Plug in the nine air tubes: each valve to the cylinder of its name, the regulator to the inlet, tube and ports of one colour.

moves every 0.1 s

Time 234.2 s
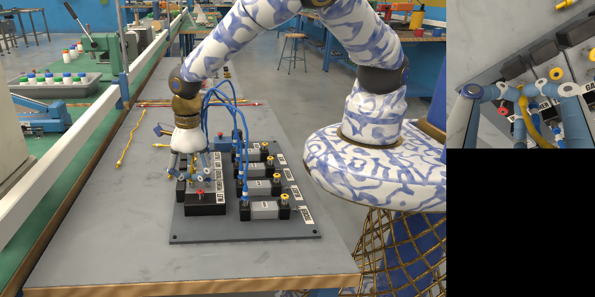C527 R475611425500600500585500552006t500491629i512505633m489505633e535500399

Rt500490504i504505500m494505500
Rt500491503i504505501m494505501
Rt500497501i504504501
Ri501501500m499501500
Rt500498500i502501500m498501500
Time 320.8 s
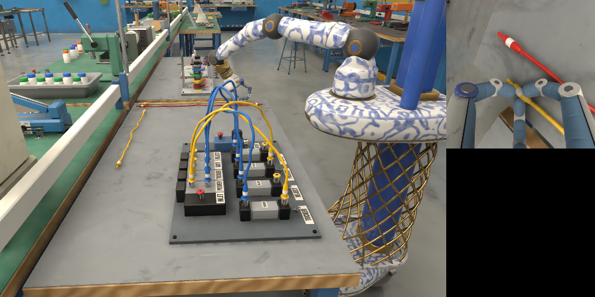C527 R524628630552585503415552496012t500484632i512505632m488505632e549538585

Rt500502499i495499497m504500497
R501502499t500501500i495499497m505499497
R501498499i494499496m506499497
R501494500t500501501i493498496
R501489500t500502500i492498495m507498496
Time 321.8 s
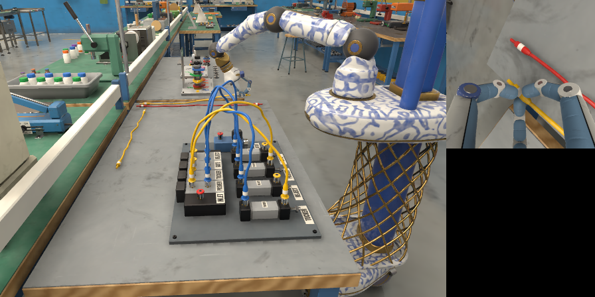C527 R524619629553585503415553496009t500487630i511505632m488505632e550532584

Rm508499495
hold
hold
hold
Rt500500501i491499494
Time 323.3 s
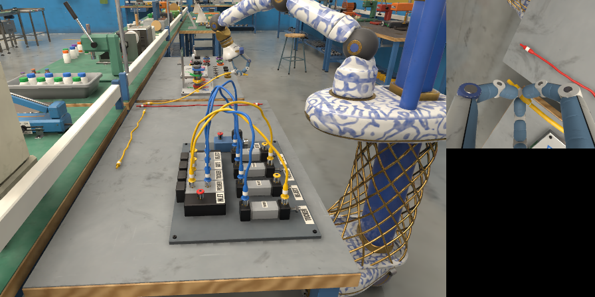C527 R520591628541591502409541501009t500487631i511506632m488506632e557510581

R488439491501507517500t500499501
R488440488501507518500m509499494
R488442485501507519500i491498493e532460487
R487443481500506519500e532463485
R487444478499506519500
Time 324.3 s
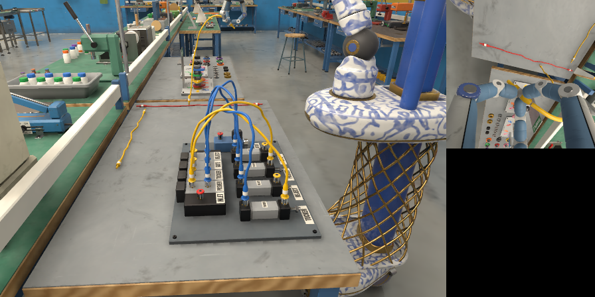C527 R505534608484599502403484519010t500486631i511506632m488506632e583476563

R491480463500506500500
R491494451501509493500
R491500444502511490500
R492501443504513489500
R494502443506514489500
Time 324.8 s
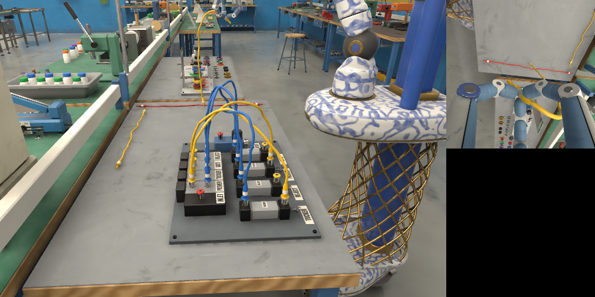C527 R501529584494600507407492535010t500486631i511506632m488506632e580473552

R496505443509514490500
R499511443512514492500
R504515444515513494500
R509520446518512498500
R512524448519511502500e504496475
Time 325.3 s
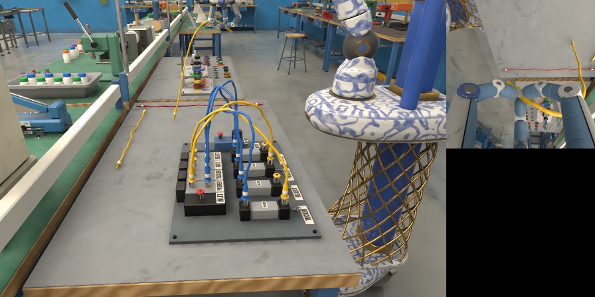C527 R501536556511595529417492555010t500486631i511506632m488507632e575473538

R516527451519508506500m509498494e507495477
R518529454519506510500e509495477
R520531454518504514500
R521531454515502517500
R522531456512499518500
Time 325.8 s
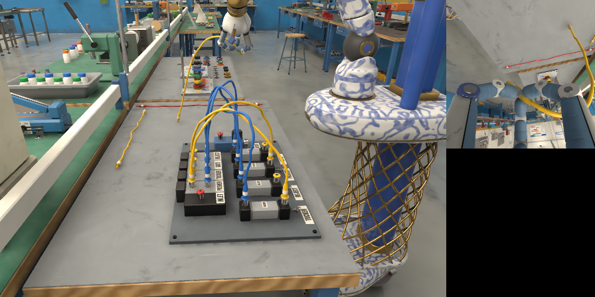C527 R509551532498581558428459555010t500486631i511506632m488507632e580471526

R523531457509497518500
R525531458506495518500
R526532460502494520500
R527531462498494522500
R526531463495493522500
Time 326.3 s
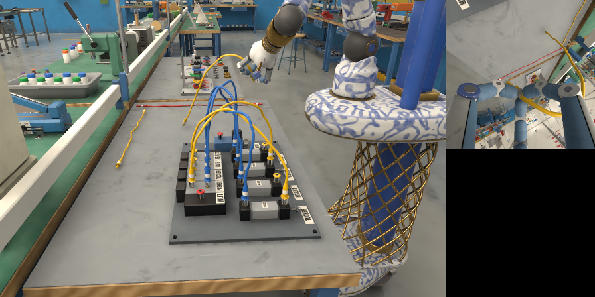C527 R521567510466568564444430544010t500486631i511506632m488507632e583471515

R524531463494493519500
R523533461494494515500
R519534460495495510500
R514534461496496506500e479523467
R505532464
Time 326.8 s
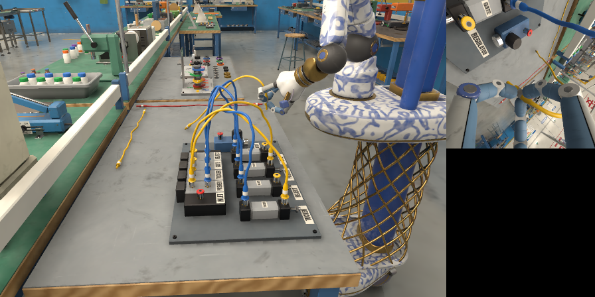C527 R530584489443562554457421545010t500486631i511506632m488507632e577478499

R499529470
R498527476
R498524483
R498521491
R499516496
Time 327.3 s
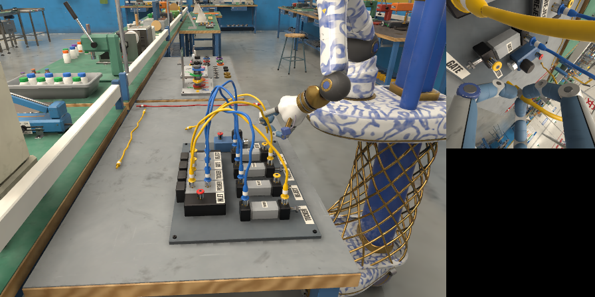C527 R529598478443562554457422545010t500486631i511506632m488507632e569491487

R500508499
hold
hold
hold
R499506499498500503500
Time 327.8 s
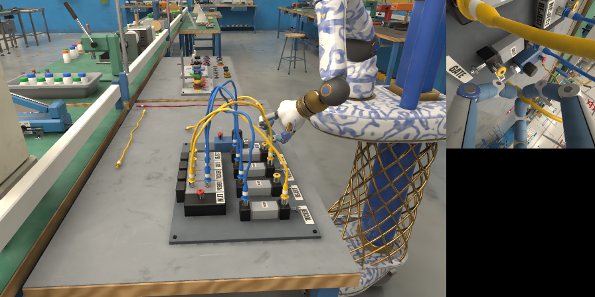C527 R529600477443562553457422545010t500486631i511506632m488507632e568492486

R498512498497500506500
R498512498
R499509500499500502500
R499505503
R499504505
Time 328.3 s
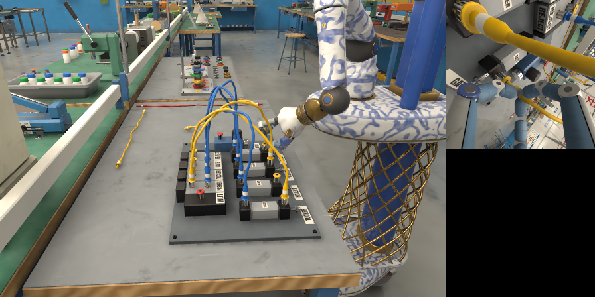C527 R528605477439560552462421548010t500486631i511506632m488507632e568496483

R499504503
R500504501
hold
R500501500
hold
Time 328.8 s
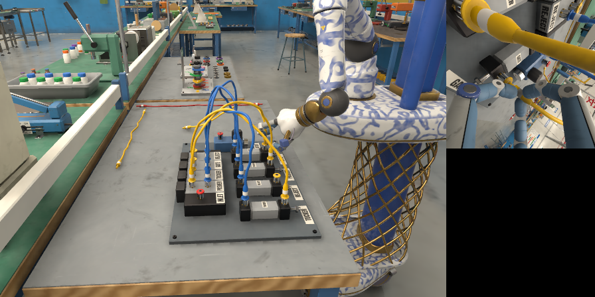C527 R528606478439560552462421548010t500486631i511506632m488507632e567496483

hold
hold
hold
R500500500495499493500
R499500500489499487500
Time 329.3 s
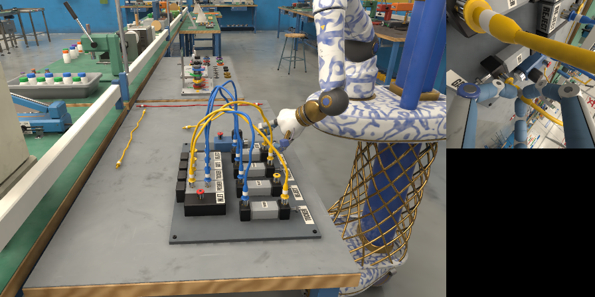C527 R528606477441564550459423549010t500486631i511506632m488507632e567495484

R499499501486498484500t500503498i493496495m507496495
R500499500487498483500
R501500499487497482500
R500500500487497482500e492487539
R499500501487497482500
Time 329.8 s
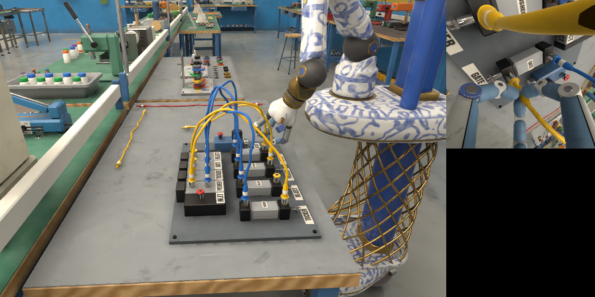C527 R529607477462588529438452562009t500489630i511505632m487505631e565485503

R499500500487497482500
R499500499487496482500m508498496
R499500500488496482500
R499501501488496482500
R499501500489496483500
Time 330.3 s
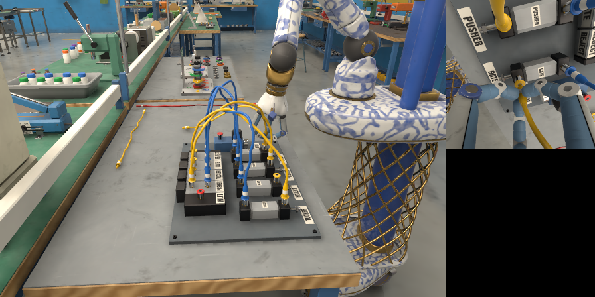C527 R529607477490599507424488564008t500489629i511504632m488505631e558485522

R500501500492497489500
hold
hold
hold
hold
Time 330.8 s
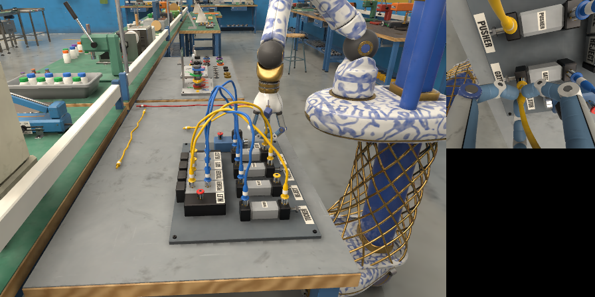C527 R529607477499600499422500562008t500488630i511504631m488505631e555487529

hold
R500501501t500501499i491498495m509497495
R499501503t500504497i488496492m512495492
R499502502
R500503501i487496492
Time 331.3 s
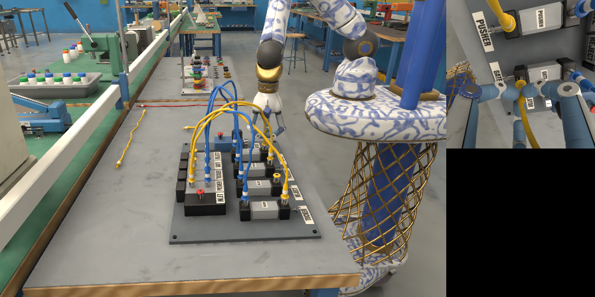C527 R528607477499600499422500562007t500489629i511503631m488504631e555488529

R501505500
R501506500i487496492
hold
hold
hold
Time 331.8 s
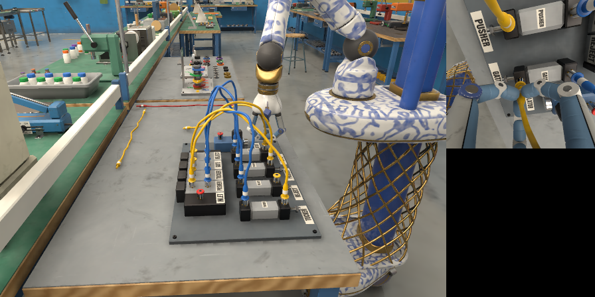C527 R528608477499600499422500562007t500489629i511503631m488505631e554488529

hold
Rm513495492
Rt500508495i481493485m518492486
R501502500t500512492i477490480m522489480
R501503500i477490479m523489480
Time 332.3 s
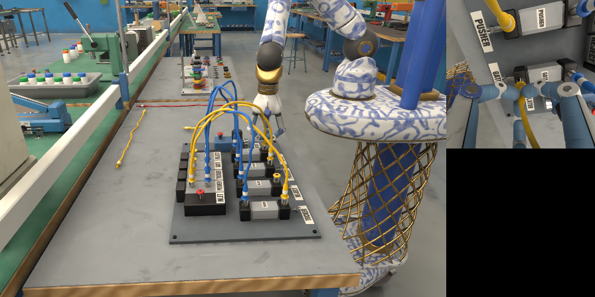C527 R528608477499600499422500562007t500490629i511503631m488505631e554488529

R501504500
R501505500m523489479
R501507500
R501508500
R501510500501500499500
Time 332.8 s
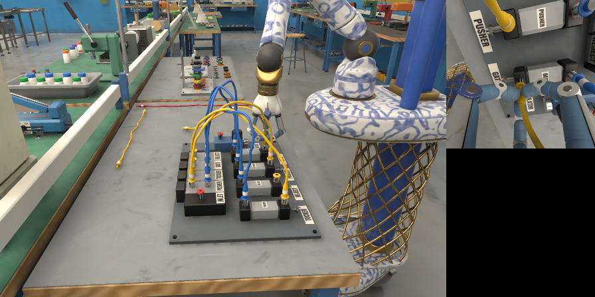C527 R528609477499600499422500562007t500490629i512503631m489506630e554488528

R501511500
R501512500
R501510500
hold
hold
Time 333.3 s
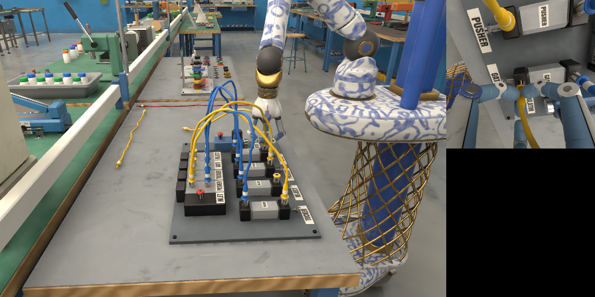C527 R529611477499600500422500562007t500490629i511504631m489506630e553490527

R501504500
R501503500t500506496i487494491m512493491e497503502
Rt500500499i499500500m501500500
Rt500499500i501500500m499500500
R501503499t500498500i501501500m499501500
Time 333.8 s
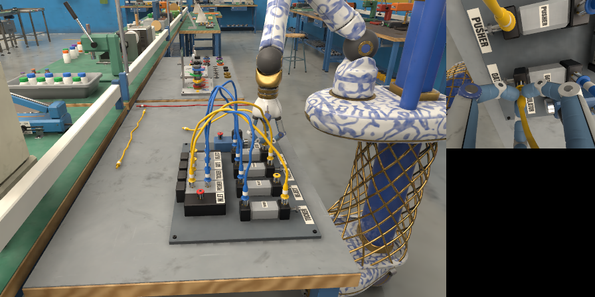C527 R529611477500600500422500562009t500489628i512504631m488507631e552490528

Rt500497500i502501500m498501500
Rt500497500i502502500
R500500500m499501500
Ri501501500
R500497500t500495501i505504500m495503500
R500493500t500493503i506505501m495503501
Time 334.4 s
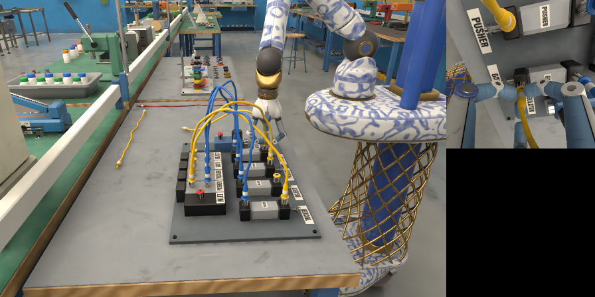C527 R529611477500600500422500562016t500485629i515506631m485508631e552490528

R500492501
Rt500496502m497502501
Rt500498501i501502501m498501501
R500500500
Rt500499501
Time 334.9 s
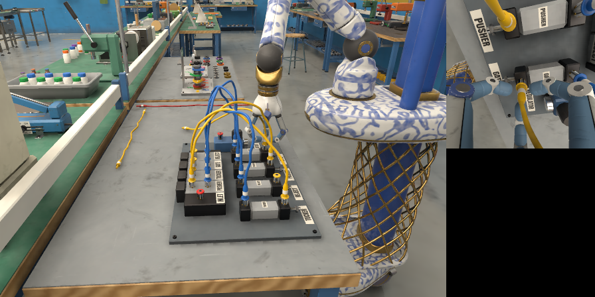C527 R529609477500600500422500562029t500478632i520511632m480511632e553489528

R502496498
R506489495
R512480491
R516473489
R520466491501495500500
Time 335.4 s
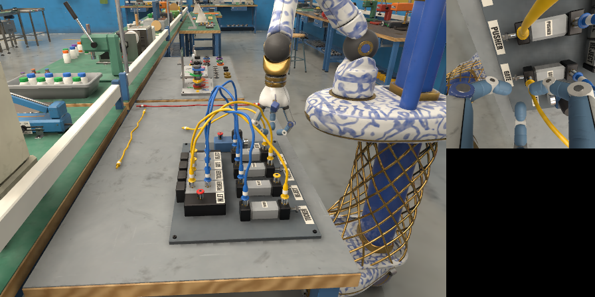C527 R534600473500600500421499562029t500477633i520511633m480511632e558484528

R523459494502487501500e528478507
R522459503505480499500e523483511
R515466515510476493500
R506476525512473489500
R500485532511470487500
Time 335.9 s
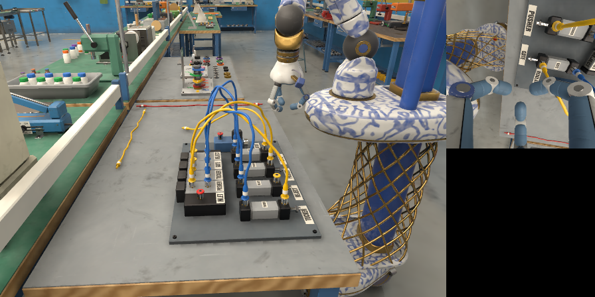C527 R542583480506599514404502526029t500477633i520511633m480511632e567477532

R496490536508469487500
R494494536505469488500e489509521
R493497534503469488500
R492498534502469488500
R492498533500469488500
